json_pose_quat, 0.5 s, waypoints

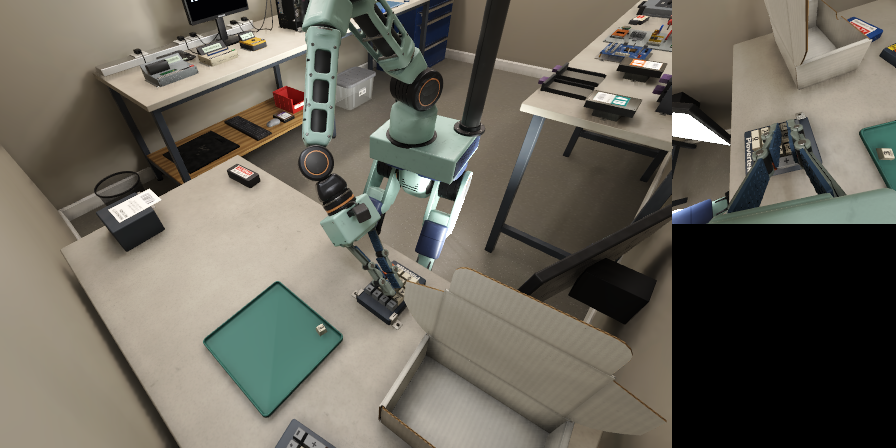R 512 200 65, 10 67 -74, 99 -14 0, 13. Base. Camera 888 382 642, -55 -45 -70, -58 81 -7
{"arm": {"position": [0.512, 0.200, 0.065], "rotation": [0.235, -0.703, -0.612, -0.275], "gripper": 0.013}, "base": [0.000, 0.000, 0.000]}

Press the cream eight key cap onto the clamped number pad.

{"arm": {"position": [0.514, 0.200, 0.056], "rotation": [0.238, -0.704, -0.612, -0.271], "gripper": 0.023}}
